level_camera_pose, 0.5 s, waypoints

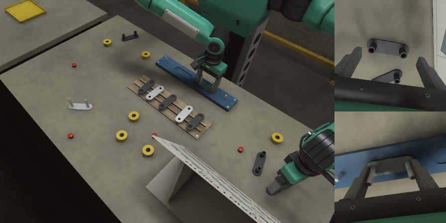R 179 700 678, -1 100 0, -73 -1 68, 72. L 372 681 256, 0 100 1, -92 0 -40, 97. Base. Camera 742, 2 80 60, 100 -2 0
R545675419499600500427499568072 L593670314500600501408500460097 B500500500

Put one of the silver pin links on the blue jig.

R545676419499600500427499568061
